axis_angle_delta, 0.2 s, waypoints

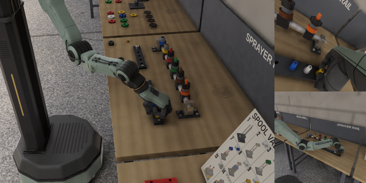R 614 -475 819, 0 0 -100, 97 -23 0, 0, tips 23 41 128, 25 68 130, 8 52 82, -13 49 73. Base. Camera 501 -1509 1685, 2 82 -58, 100 -3 -1

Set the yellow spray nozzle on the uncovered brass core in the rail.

position: 0.1 0.5 2.0; rotation: -0.15 -0.12 0.98 0.2; gripper: 0.1; thumb: 0.1 0.5 -0.2; index: 0.1 -0.5 -0.2; middle: 0.0 0.0 -0.3; ring: 0.0 0.1 -0.2
base: 0.0 0.0 0.0
